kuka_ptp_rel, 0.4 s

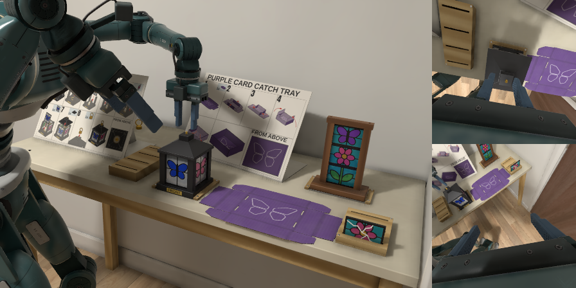R joints -8 62 58 132 -80 104 1, 318 -374 1166, 56 32 -77, 48 -87 -1, 110. L joints 93 33 -96 102 -89 86 121, 449 111 993, 0 1 -100, 80 -60 -1, 39. Torso joints 438. Base. Camera 337 -1015 1352, 16 92 -35, 99 -16 5

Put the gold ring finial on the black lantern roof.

R: PTP_REL {A1 -0.03, A2 -0.12, A3 0.04, A4 -0.09, A5 -0.04, A6 0.06, A7 -0.16}
L: PTP_REL {A1 0.52, A2 13.75, A3 0.59, A4 3.11, A5 0.13, A6 1.57, A7 -18.31}
L: GRIP(30.0)
